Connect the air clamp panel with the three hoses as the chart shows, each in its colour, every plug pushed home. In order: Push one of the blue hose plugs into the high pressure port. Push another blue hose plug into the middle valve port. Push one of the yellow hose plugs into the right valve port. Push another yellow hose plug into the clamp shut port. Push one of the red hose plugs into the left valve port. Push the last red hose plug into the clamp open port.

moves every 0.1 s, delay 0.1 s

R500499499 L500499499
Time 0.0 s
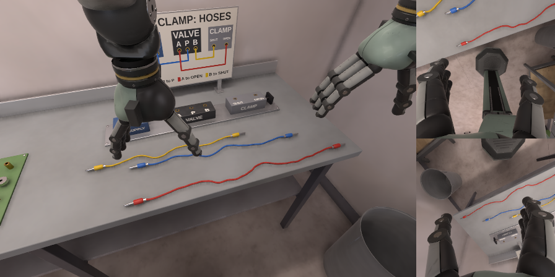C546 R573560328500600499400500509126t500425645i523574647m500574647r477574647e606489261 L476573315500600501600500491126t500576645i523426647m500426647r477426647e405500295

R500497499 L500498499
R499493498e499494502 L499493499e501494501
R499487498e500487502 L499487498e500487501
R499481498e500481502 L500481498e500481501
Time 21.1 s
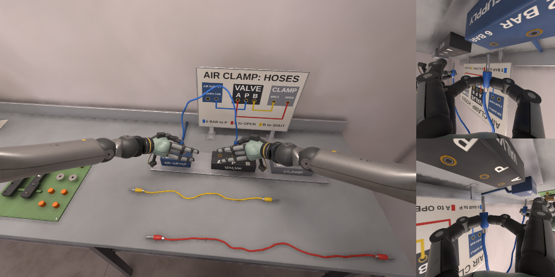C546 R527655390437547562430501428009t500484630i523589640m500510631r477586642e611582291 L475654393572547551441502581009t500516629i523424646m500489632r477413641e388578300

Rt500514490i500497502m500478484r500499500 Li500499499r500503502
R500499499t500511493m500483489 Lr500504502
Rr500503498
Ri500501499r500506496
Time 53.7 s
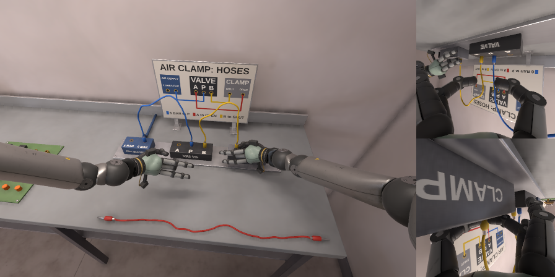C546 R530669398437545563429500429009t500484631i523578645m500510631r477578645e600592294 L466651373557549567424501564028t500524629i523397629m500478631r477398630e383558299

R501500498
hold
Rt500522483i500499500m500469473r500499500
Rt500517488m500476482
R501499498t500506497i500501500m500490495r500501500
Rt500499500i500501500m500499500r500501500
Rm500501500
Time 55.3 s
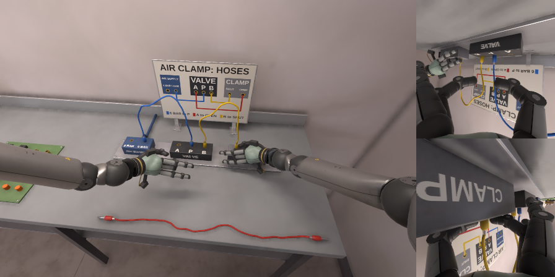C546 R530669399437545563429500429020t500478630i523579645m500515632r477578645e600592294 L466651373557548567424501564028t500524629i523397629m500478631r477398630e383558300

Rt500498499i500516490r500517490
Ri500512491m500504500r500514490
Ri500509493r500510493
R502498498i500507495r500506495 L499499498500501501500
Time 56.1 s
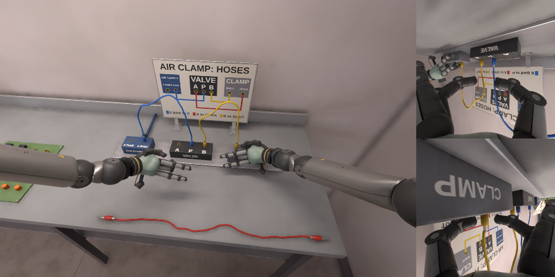C546 R534667394437545563429500430029t500476629i523602630m500522631r477602630e609588290 L463652370555556562427497568028t500524629i523397629m500478631r477398630e378556294

R520482471495496492500i500501499 L484503483493508513500e490492490
R517479471493494488500 L485502485493508514500
R510483469492493486500 L485502486494508514500e497494496
R505488468491493485500 L486502485494508513500
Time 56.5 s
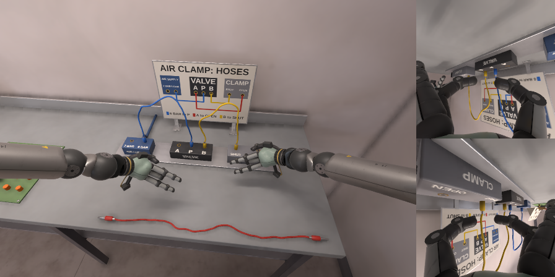C546 R542660382441558557433505426029t500476629i523603629m500522631r477602629e620575286 L456654363549571550437490577028t500524629i523397629m500478631r477398630e374553291

R506491468491493485500 L485502485493507513500e498497497
R510495469491493485500e503473503 L486502486493507513500e502498502
R513497472491493485500 L487502486493507514500e504498505
R515498474492493485500 L488501487494508514500e507497509
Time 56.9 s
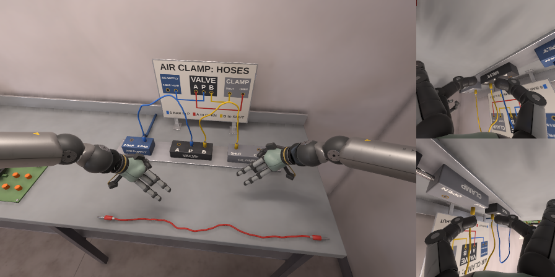C546 R546656368451576543443509419029t500476629i523603629m500522631r477602629e624562286 L449655357539584537448487584028t500524629i523397629m500478631r477398630e373551289

R516502474491493485500 L488503486493508514500e508499510
R516501476491493485500 L488502487493507513500e508500510
R516501476491493484500 L488502486494507513500e509502511
R516500476491493484500 L488502486494508514500e511502513
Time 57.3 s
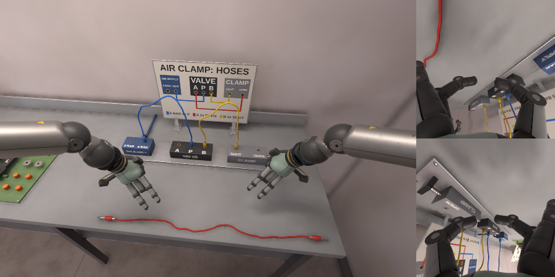C546 R554658357467590528454510412029t500476629i523603629m500522631r477602629e622554288 L443657351524594525461486591028t500524629i523397629m500478631r477398630e375551292

R515501476491493485500 L487503486493508514500
R516502476491494485500 L487502487493507514500e516499517
R516502477491494485500 L488502487494507514500e514501515
R516502476491493484500 L488503486494507513500
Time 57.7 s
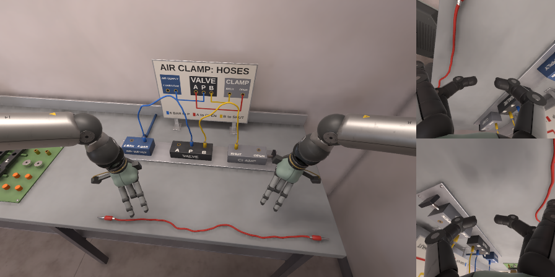C546 R562658346486598514465508407029t500476629i523603629m500522631r477602629e617548292 L437657345506599514475488596028t500524629i523397629m500478631r477398630e380550298

R515501476492493485500 L488503486494507513500
R516502476492494485500 L487504486494508514500
R517503475492494485500e483504513 L488505486493508514500
R517505474491494485500e483507513 L488506486493507514500
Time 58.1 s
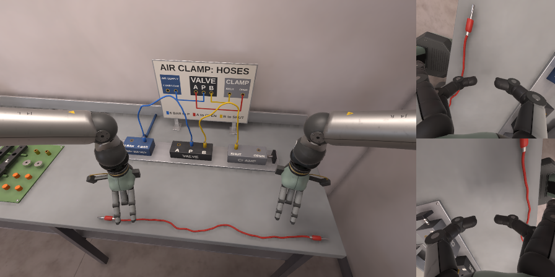C546 R570660336508600502476504403029t500476629i523603629m500522631r477602629e611547297 L431660339487599505488493599028t500524629i523397629m500478631r477398630e388550305

R517507473491494485500 L487507485494507513500
R516508473492493484500e475502516 L487507484494508513500e523502516
R516510471492493485500e474503516 L486508484494508514500e528503517
R517512470492494485500 L486510484494508514500e528507517
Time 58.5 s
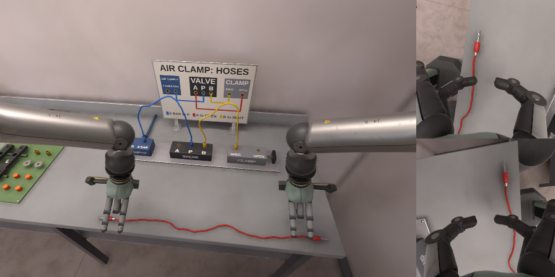C546 R578663324531595492486496401029t500476629i523603629m500522631r477602629e602548303 L424664332468595498500502600028t500524629i523397629m500478631r477398630e397551311

R518514470493495487500 L485512483493507513500
R517515471494496489500 L486512484494506512500
R515513475496497493500 L487512485497504508500
R512510479 L488510486
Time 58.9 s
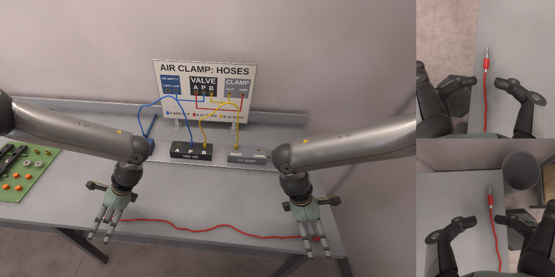C546 R586669312548586485491488401029t500476629i523603629m500522631r477602629e597554305 L417669326450587494509512599028t500524629i523397629m500478631r477398630e405556316

R506504488 L493505492
R502501495
hold
hold
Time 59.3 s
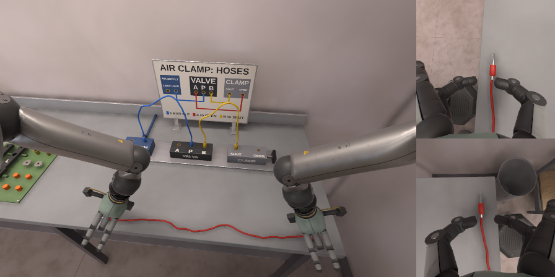C546 R589671308549586485492488401029t500476629i523603629m500522631r477602629e599555305 L415671324449586494509512599028t500524629i523397629m500478631r477398630e404557315

hold
hold
R506507499 L496508501
R511516500 L492518504
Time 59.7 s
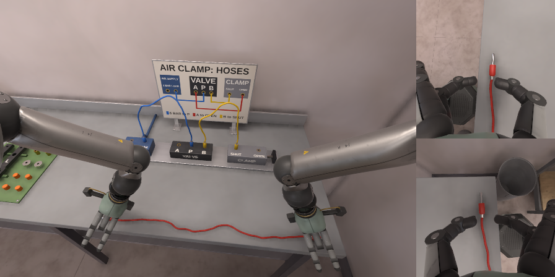C546 R589671308549586485492488401029t500476629i523603629m500522631r477602629e599556305 L415672324449586494509512599028t500524629i523397629m500478631r477398630e404558315

R512523501 L490525506
R510525500 L491526506
R507521499 L494522503
R503514499 L498516501
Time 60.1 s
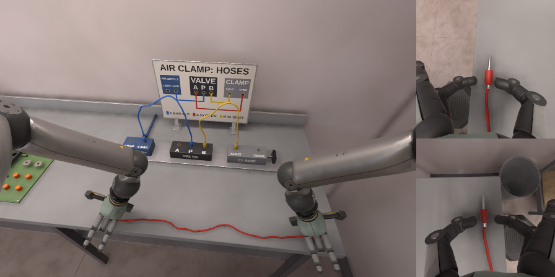C546 R594682309549586485492487401029t500476629i523603629m500522631r477602629e599563304 L410683326449586494508512599028t500524629i523397629m500478631r477398630e405565315

R501507499 L499508499
L500505497t500502503
hold
Rt500502500m500498500 Lt500502503m500502500
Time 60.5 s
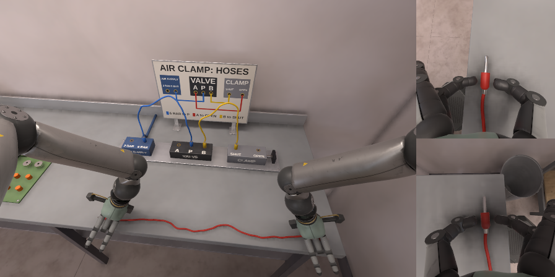C546 R594685309549586485492488401029t500476629i523603629m500522631r477602629e598565305 L410685328449586495509511599027t500522626i523397629m500478631r477398630e405566315

Rt500505500m500495500 Lt500498503m500505500
Rm500495500 Lm500505500
Rt500504500m500495500 Lt500498503m500505500
Rt500503500m500495500 Lt500498503m500505500
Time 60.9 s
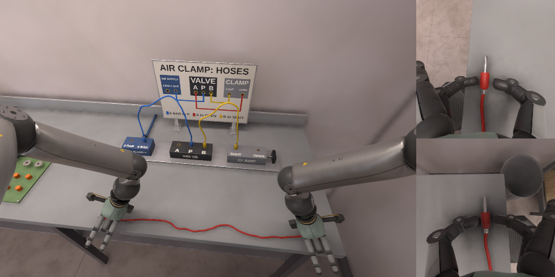C546 R594685309549586485492488401021t500480629i523603629m500518631r477602629e598564304 L410685328449586495509510599021t500520626i523397629m500482631r477398630e405566315

Rt500503500m500495500 Lm500505500
Rt500503500m500495500 Lt500498503m500505500
Rt500504500m500495500 Lm500505500
Rt500504500m500495500 Lt500498502m500501500
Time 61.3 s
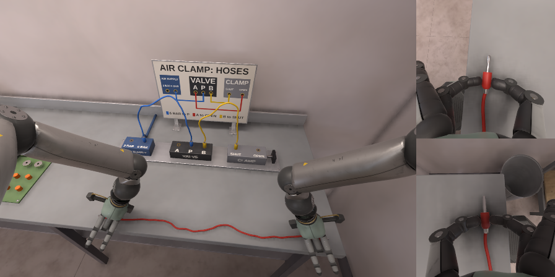C546 R594685309549586485492488401013t500482629i523603629m500513631r477602629e598564304 L410685328449586495509510599014t500518627i523397629m500487631r477398630e405566315

Rt500503498i500499501m500494497 Lt500499500i500501501m500507496
Rt500511492i500495504m500482487r500495504 Lt500491496i500505504m500519487r500503502
Rt500518486i500494505m500472476r500494505 Lt500484491i500506505m500529476r500506505
Rt500520485i500494505m500469473r500494505 Lt500482490i500506505m500530475r500506505
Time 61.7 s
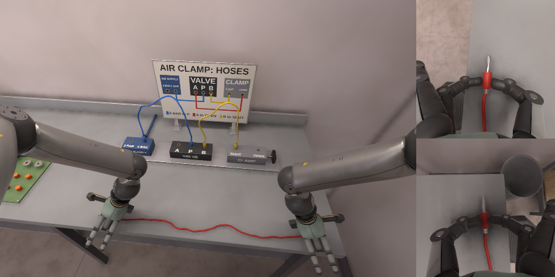C546 R594685309549586485492488401010t500484629i523600631m500511631r477600631e599564304 L410685328449586495509511599010t500517626i523400631m500489630r477400631e405566315

Rt500521485i500494505m500469474r500494505 Lt500481490i500506505m500531475r500506505
Rt500518488i500494505m500473480r500494505 Lt500481490i500506505r500506505
Rt500514491i500493505m500477485r500493505 Li500507505m500531474r500507505
Rt500511493i500493505m500482489r500493504 Lt500481489i500507505r500506504
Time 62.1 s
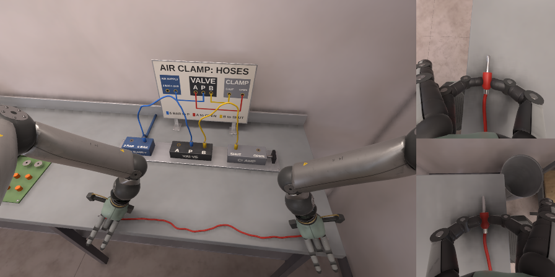C546 R594685309549586485492488401009t500484630i523594637m500511631r477594637e598564304 L410685328449586495509511599010t500517626i523406636m500490631r477406637e405566315

Ri500493504r500494504
Ri500494503r500493504 Li500505503m500531473r500504502
Ri500496502r500493504 Li500503502r500504502
R499500499i500495503r500496502 Lr500504502
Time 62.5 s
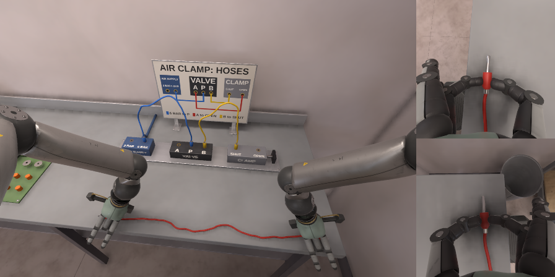C546 R594684309549586485492488401010t500484630i523585642m500511631r477586642e598564304 L410685328449586495509511599010t500517626i523413641m500490631r477413641e405566315

Ri500495503r500497501 Li500502501r500505503
Rt500512492i500496502m500481487r500498501 Li500501500r500505502
Rt500514490i500499500m500478484r500497501
Rt500516489i500499500m500475481r500497501 Li500502501r500503501
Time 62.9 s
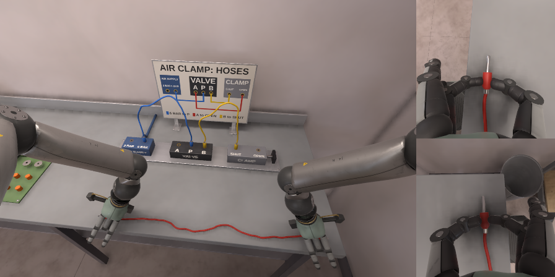C546 R594685309549586485492488401010t500484630i523580644m500511631r477581644e598564304 L410685328449586495509511599010t500517626i523415642m500490631r477419644e405566315

R499494501t500519486i500499500m500471476 L501498498i500504502r500503501
R497484504t500521484i500497501m500469473r500498501 L503489500
R496473509502501502500t500518487i500496502m500472478r500497501 L505475506500499498500m500530475
R496463512504503507500t500515490i500494502m500476483r500494502e518468492 L507463510502497493500t500485492i500504502m500526480r500504502e485470495
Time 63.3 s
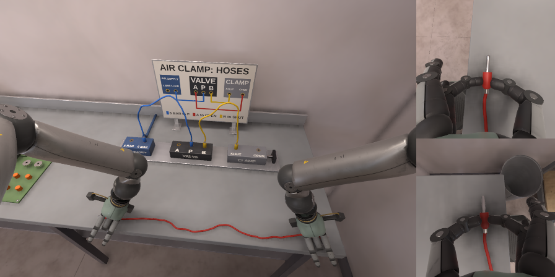C546 R593680310549586486492488401009t500484630i523579645m500511631r477578645e601559303 L411682328450586494509512599010t500516627i523418644m500489631r477422645e404562314

R495460514506505511500t500512493m500481488e527465484 L509460512504495489500t500488494i500506503m500522484r500506503
R494461517508507514500t500512492i500498501m500481487r500499501e533468477 L512461514505494485500t500492497i500505502m500517489r500505502
R494466518508507515500t500511493i500502499m500482489r500502500e531475475 L513465516505494484500t500492496i500502501r500501500
R492470521508507515500r500503499 L513470519505493484500t500490495m500518488r500498499
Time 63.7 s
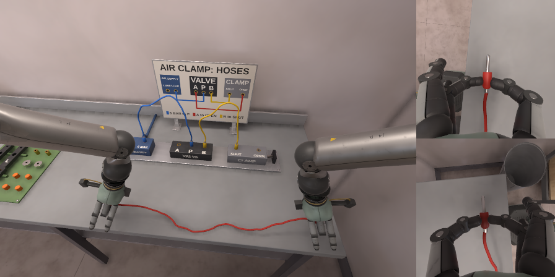C546 R590664318532594491485496401009t500484630i523574646m500511631r477574646e614545294 L416665334467594497503504600010t500517628i523424646m500490631r477427647e391549307

R491474524508507515500i500502499r500502499e527494475 L515475522505493483500t500491495m500516489r500496499
R490478526508507516500i500502499e526504475 L516479523505493483500i500499499r500497499e477501480
R490483526508507516500m500482488 L517483523505493483500e481509483
R490487526509507515500 L517487522506494484500t500490495m500518488r500499499e485507486
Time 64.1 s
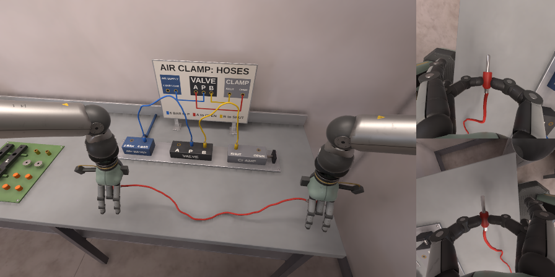C546 R585653329508600501475503403009t500484630i523576645m500511631r477577646e625544284 L423655344492600502493497600010t500517628i523423646m500490631r477423646e381548298

R489490527509507515500 L518490523506494484500t500491495m500516489e491504491
R488493527509507516500 L519493524506493483500
R488496527509507516500t500512492m500481486r500501500 L518495524506493483500t500490495m500518488
R488497527509507515500t500514491m500478484 L518497523506493483500
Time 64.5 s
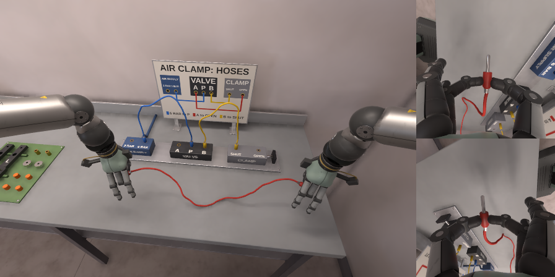C546 R579650342486598514463508407009t500484630i523577645m500511631r477577645e630547278 L432651355516598511481492598010t500517628i523422645m500490631r477423645e377551294

R488498527508507515500t500516489m500475481 L519498523506493483500t500488493m500521485
R488499527509507516500t500518487m500472477 L519499523506493483500t500486491m500523482
R487499528509507516500t500520485m500470474 L519500524506494483500t500484490m500526479
R487499527509507516500t500522483m500468471 L520499524506494483500t500482488m500529476
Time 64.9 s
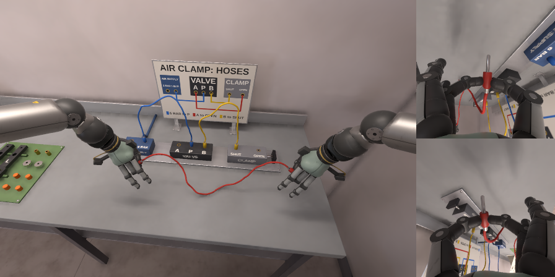C546 R573649354466590528452509413009t500484630i523577645m500511631r477578645e633554275 L441650366538590522469490595010t500517627i523422645m500490631r477423645e375556292

R486499528509507516500 L521499525506493483500t500480487m500531473
R486499529509507516500 L521499525506493483500
R486500530509507515500 L521500525506493483500t500479486m500533472
R485501530509507515500 L522501526506493482500m500533471
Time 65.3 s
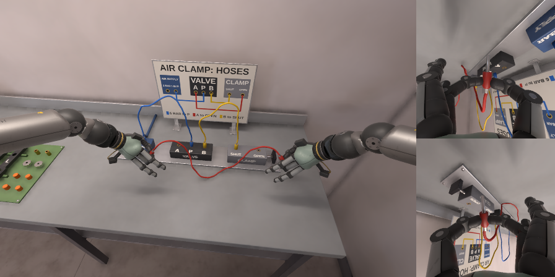C546 R566649368450575543441506420009t500484630i523577645m500511631r477578645e632562275 L450650378556575533458491590009t500516628i523422645m500489631r477423645e376563293

R484502532510508516500 L523502528506493483500
R484504535510508516500 L524504530506493483500e518525514
R485507535508506514500e480528518 L524507531506494484500
R486510536507505512500e475527520 L522510532505495487500
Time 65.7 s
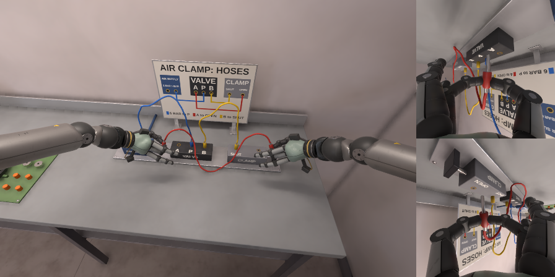C546 R559649384440556557431502427009t500484630i523577645m500511631r477578645e626573280 L460650392569556545447496585009t500516628i523422645m500490632r477423645e383574298

R490511531505504508500e474524520 L517512528503496492500
R493514523 L512513521
R497509513501501501500 L506510512t500480486i500501500m500531473
R498504504t500521484m500470474r500499500 L503503504t500482488m500529476r500501501
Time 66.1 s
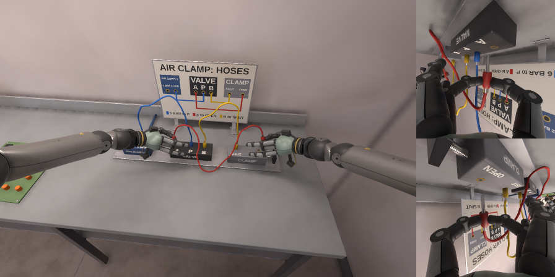C546 R555654396438547562429499430009t500484630i523577645m500510631r477578645e617580286 L466656403573547550444499583009t500516628i523422645m500490632r477423645e393581303

Rt500519485m500472477 Lt500485491i500504502m500525482r500504502
Rt500516488i500496502m500476482r500497501 Lt500488494i500504502m500520487r500505502
Rt500513491m500481487r500496501 Lt500490494i500502501m500518488r500502501
Rt500511492i500498501m500483489r500498501 Li500499500r500499500
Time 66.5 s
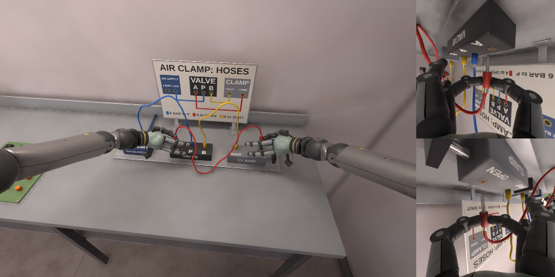C546 R555655397438547563428499430009t500484630i523576646m500510631r477576646e617581287 L467656404573547550444499583009t500516628i523426647m500490632r477426647e393582303

Ri500501500r500501500
Lt500489494i500497499m500518489r500498499
Ri500503499r500502499
hold
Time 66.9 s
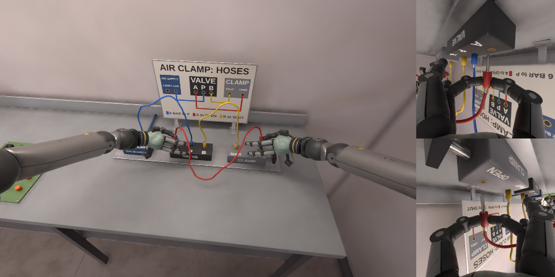C546 R555655397438547563428499430009t500484630i523576646m500510631r477576646e617581287 L467656404573547550444499583009t500516628i523424646m500490632r477424646e393582303

hold
hold
hold
L500499499
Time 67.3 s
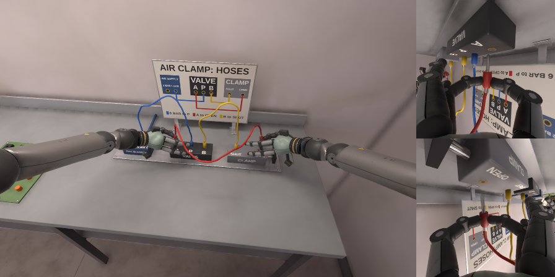C546 R555655397438547563428499430009t500484630i523577646m500510631r477577645e617581287 L467656404572547550444499583009t500516628i523423646m500490632r477423646e393582303

hold
hold
hold
hold
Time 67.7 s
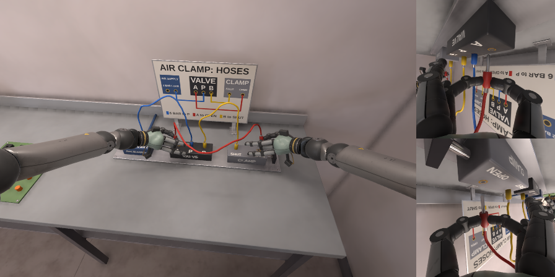C546 R555655397438547563428499430009t500484630i523577646m500510631r477577645e617581287 L467656404572547550444499583009t500516628i523423646m500490632r477423646e393582303

hold
hold
hold
hold
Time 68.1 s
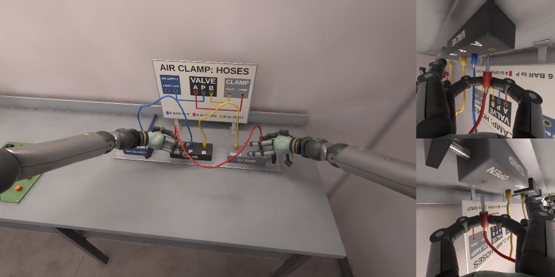C546 R555655397438547563428499430009t500484630i523577646m500510631r477577645e617581287 L467656404572547550444499583009t500516628i523423646m500490632r477423646e393582303

hold
hold
hold
hold
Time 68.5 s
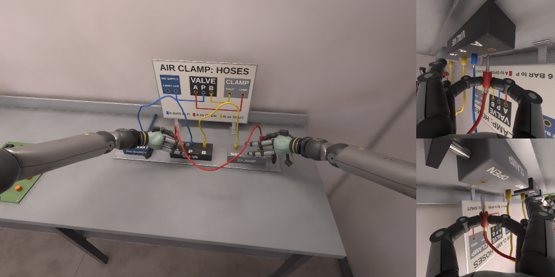C546 R555655397438547563428499430009t500484630i523577646m500510631r477577645e617581287 L467656404572547550444499583009t500516628i523423646m500490632r477423646e393582303

hold
hold
hold
hold
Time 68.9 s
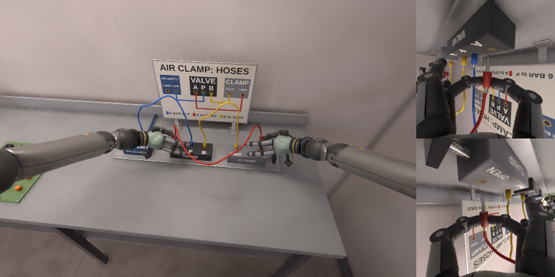C546 R555655397438547563428499430009t500484630i523577646m500510631r477577645e617581287 L467656404572547550444499583009t500516628i523423646m500490632r477423646e393582303

hold
hold
hold
hold
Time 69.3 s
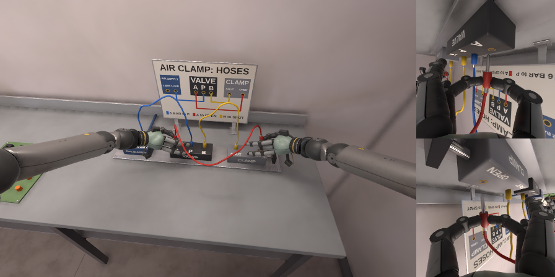C546 R555655397438547563428499430009t500484630i523577646m500510631r477577645e617581287 L467656404572547550444499583009t500516628i523423646m500490632r477423646e393582303

hold
hold
hold
R500500498503500502500 L500500500500500499500
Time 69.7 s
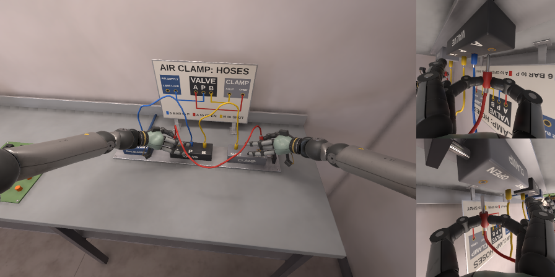C546 R555655397438547563428499430009t500484630i523577646m500510631r477577645e617581287 L467656404572547550444499583009t500516628i523423646m500490632r477423646e393582303

R501501497505500505500 L501500501501500499500
R502503497506500506500 L502500501501500499500
R501502497506500505500 L502500501501500499500
R500502497506500505500 L502501501501500499500
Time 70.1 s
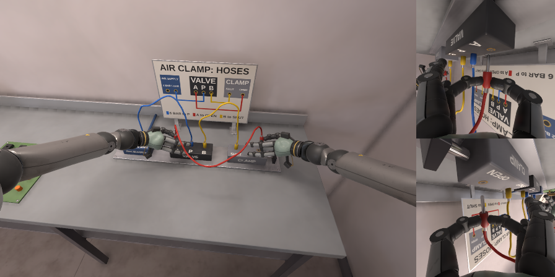C546 R555656397435538566429499430009t500484630i523577646m500510631r477577645e617586285 L467657405573546551444499583009t500516628i523423646m500490632r477423646e394583303

R500502497507500506500 L501500501501500499500
R500502497507500506500 L501500501501500498500
R501501497506500505500 L501501502
R501501497506501505500 L501501502500499499500
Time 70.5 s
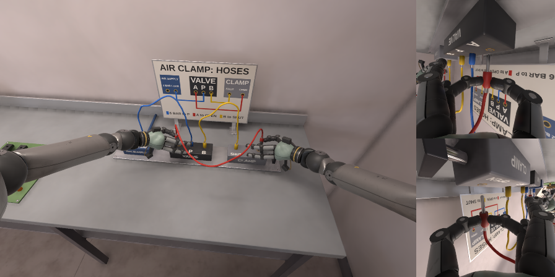C546 R555657396432526569429499430009t500484630i523577646m500510631r477577645e614593282 L468657406574543551444499583009t500516628i523423646m500490632r477423646e396585304

R500502497506501505500 L502500501501499499500
R500506497504500503500 L501501500
R500508498 L500502499
R500507499 L500503499
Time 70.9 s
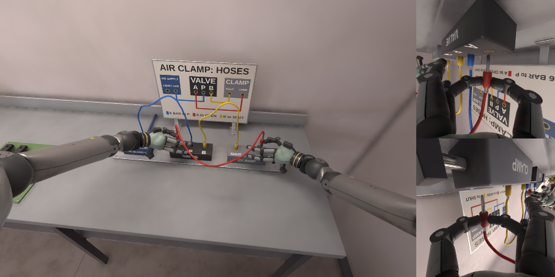C546 R555659396431518570429500430009t500484630i523577646m500510631r477577645e611598282 L468658407574542552443499582009t500516628i523423646m500490632r477423646e397586304

R500507498 L500506498
R500507499 L500508498
R500509498 L500509498
R500514497t500514491m500480485r500501500 L500509499
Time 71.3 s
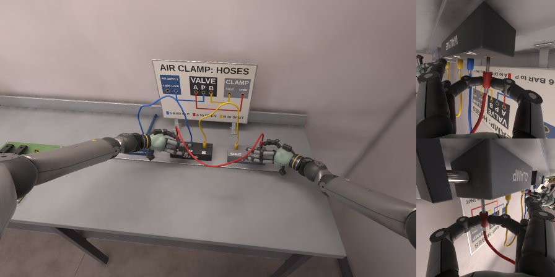C546 R555661396431517570429501430009t500484630i523577646m500511631r477577645e608601282 L468662407574542552443499582009t500517628i523423646m500490632r477423646e399589304

R501516497t500516490m500477482 L501510499
R500513498t500518488m500474479 L501509499t500486492i500499499m500521487r500499500
R500510498t500520486m500472476 L500508498t500484490m500524484
Rt500521484m500469472 Lt500482488m500526480
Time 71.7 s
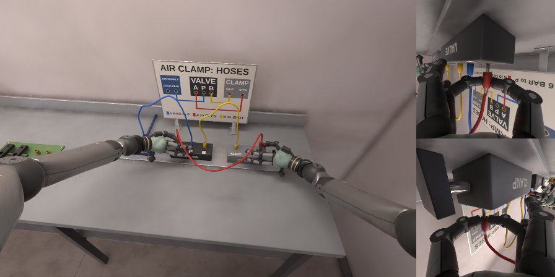C546 R555664397431517570429501430009t500484630i523577646m500511631r477578645e606603283 L468664408574542552443499582009t500516628i523423645m500490632r477423645e401591305

Rt500522483m500468471 Lt500481486m500529477
Rt500518488m500477481 Lt500479485m500532474
Rt500517490m500476481 Lt500479484m500533472
Rt500499504i500526483m500501505r500525484
